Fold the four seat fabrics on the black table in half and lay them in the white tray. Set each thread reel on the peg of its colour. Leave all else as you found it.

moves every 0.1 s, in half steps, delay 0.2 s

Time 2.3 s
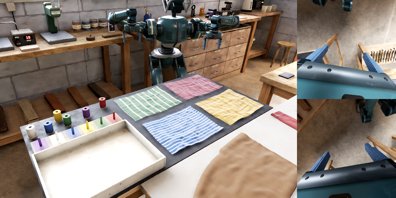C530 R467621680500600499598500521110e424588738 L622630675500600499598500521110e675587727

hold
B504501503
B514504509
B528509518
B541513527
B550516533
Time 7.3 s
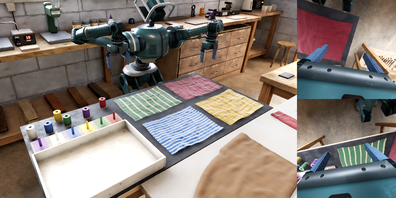C530 R456621553500600499581500559110e394588589 L600630610500600499581500559110e628587680

hold
hold
hold
hold
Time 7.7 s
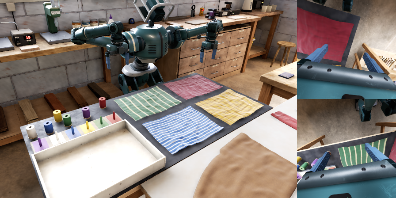C530 R455621552500600499581500559110e393588588 L599630610500600499581500559110e627587679

L498502491500514500500
L499502483500530500496
L498502478500536500500
L498502478500536500497
L498504478500534500500
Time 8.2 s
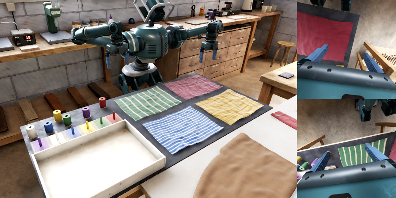C530 R455621552500600499581500559110e393588588 L599630608500600499587500550108e627587677

L499504480500534500500
L496504480500534500500
L496504480500534500496
L498502478500536500500e495498481
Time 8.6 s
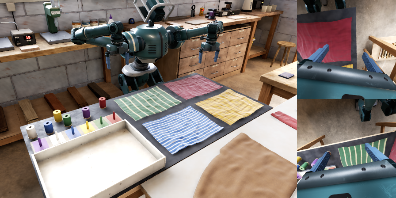C530 R455621552500600499581500559110e393588588 L599631603500600500597500525105e626588672

L499502480500536500500e495498481
L497502481500534500500e496500483
L496504480500534500496
L498504478500534500500
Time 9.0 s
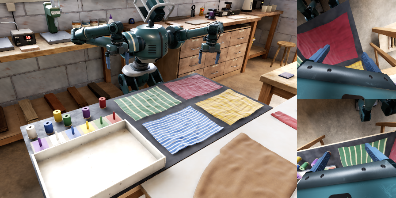C530 R455621552500600499581500559110e393588588 L598631599500600500600500498101e625589668

L498504478500534500500
L499502480500534500500
L498502478500534500496
L498502478498534501500
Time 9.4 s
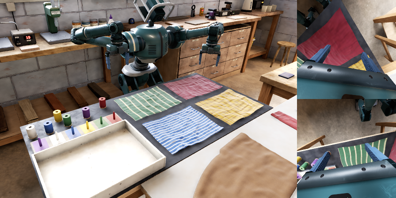C530 R455621552500600499581500559110e393588588 L597632594500600500596500472097e624590663

L496504480497536500500
L499504480499534498500
L498504478500534500496
L496502480500534500500e491498479
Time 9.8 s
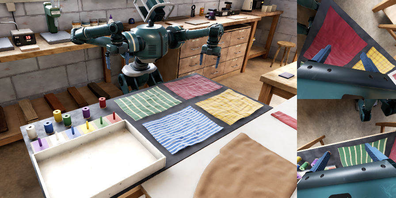C530 R455621552500600499581500559110e393588588 L597633590500600500585500447093e623591659

L496502480500534500500e490496482
L498502478500536500500
L499504480500536500497
L496506483499534496500
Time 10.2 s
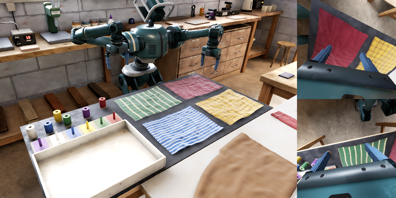C530 R455621552500600499581500559110e393588588 L596633585500600500569500427089e621591654

L494508484498534494500
L492508484498534494500
L494508484498534491496
L493508485498534491500
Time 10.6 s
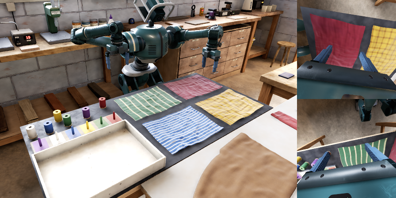C530 R455621552500600499581500559110e393588588 L595634581502600500546499411086e619592651

L492510484498534491500
L492510484498534491500e493498488
L493508485499534493496e494496492
L494506484498534494500e495496494
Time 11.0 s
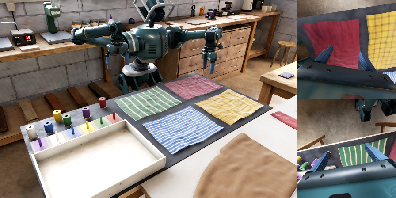C530 R455621552500600499581500559110e393588588 L594636577508600497522495402082e618593647

L494508484496534493500e495502491
L492508484498534491500e495504491
L492510484499534493496e494504489
L492510484499534493500
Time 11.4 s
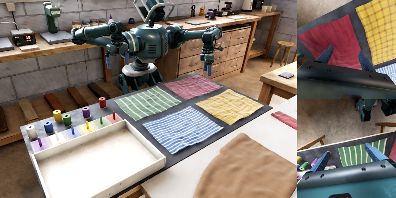C530 R455621552500600499581500559110e393588588 L592638574512599493495493400078e617593646

L493508482496534493500
L492508484496534493500
L492508484498534491496
L492510484499534493500
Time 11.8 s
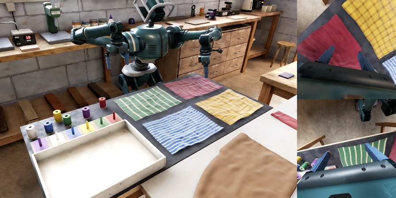C530 R455621552500600499581500559110e393588588 L591640570516598488469493405074e615593643

L492508484499534493500
L492508484498534491500
L490508482496534493496
L492508484498534494500
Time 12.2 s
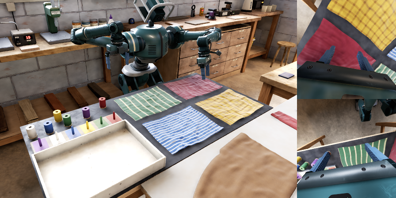C530 R455621552500600499581500559110e393588588 L589642566518597483445495417070e615595642

L493508482499534493500e497498497
L490508482498534491500
L492508484496532493500
L495506491499520496500
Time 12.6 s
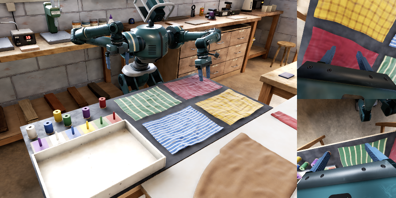C530 R455621552500600499581500559110e393588588 L587644563518596476425498434066e614595641

hold
hold
hold
hold
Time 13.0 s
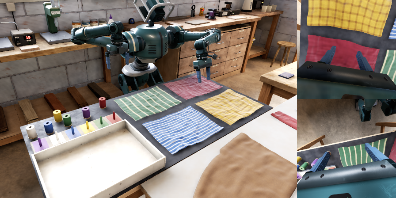C530 R455621552500600499581500559110e393588588 L586645560518595473416500446066e614596640

R503502497502500499500
R507506496502502496500e502510490
R513512494502504493500e501520486
R519514492502504490500e502528480
R525518490504506489500e505534472
R532522489505506488500e509538467
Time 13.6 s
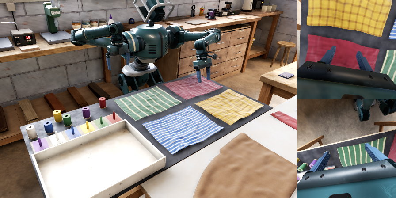C530 R457622551503600501582497558110e393590586 L586645560518595473416500446066e614596640

R542524488508506485500e514544460
R549526487508508485500e520548455
R558526488510508487500e526550450
R569526492511506485500
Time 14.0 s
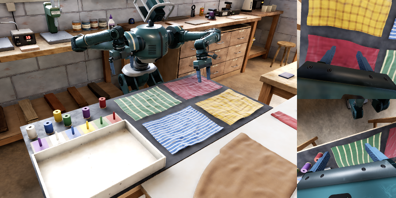C530 R464627549513599505583487554110e395599579 L586645560518595473416500446066e614596640

R579526494511504485500e542552441
R588524500513504487500e554546440 Le500500500
R598520505512502490500e567538437
R604514512509500492500e575532437
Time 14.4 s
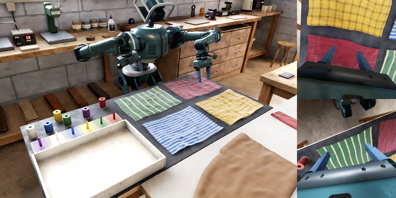C530 R479633547524596512584474548110e403610567 L586645560518595473416500446066e614596640

R608512520508500494500e584526441
R610508528507498496500e592516444
R612504537506498501500e603506448
R609502547501498502500e609496456
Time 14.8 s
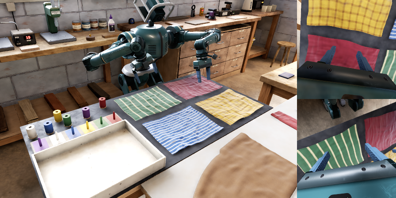C530 R501636550529594520582465545110e419617553 L586645560518595473416500446066e614596640

R604502554498496504500e606486464
R601502559495496507500e612478472
R594502563492496506500e607468481
R586502566488496507500e606460490
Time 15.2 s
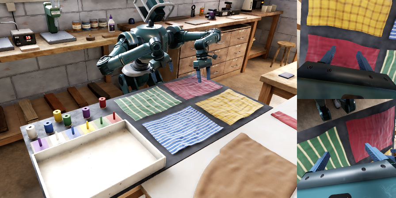C530 R526637559527594522582466546110e443617543 L586645560518595473416500446066e614596640

R575504565485498507500e602458501
R567506564484498508500e596454509
R558510561482498507500e592456517
R550512557481500505500e580456522
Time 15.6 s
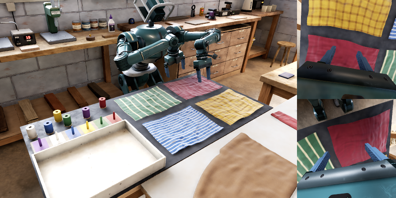C530 R545638574520597515583475550110e467609541 L586645560518595473416500446066e614596640

R542512551480500504500e576454528
R534514544480500504500e567458530
R529514538481500503500e557462531
R523514530481502503500e548466530
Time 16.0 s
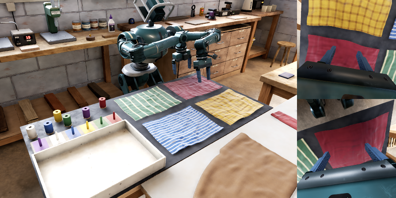C530 R556640586515599500584487553110e486598546 L586645560518595473416500446066e614596640

R519512526483502501500e541472528
R517510520487500500500e533478524
R512508514490500501500e524482519
R506506511492500499500e517490514
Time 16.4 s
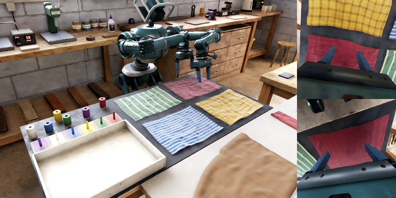C530 R562643593513598486584497554110e498591553 L586645560518595473416500446066e614596640

R504502505e510496509
R501502502e503496503
R500500500500500500500
hold
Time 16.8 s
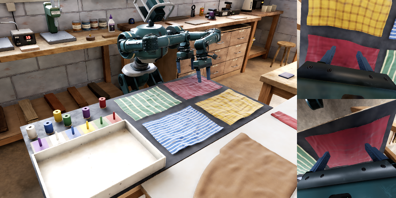C530 R564645596513597480584500554110e502588556 L586645560518595473416500446066e614596640

R500500500
R500502500500500500488 L500502500
R500512500 L500512500
R500526500500500500482 L500528500
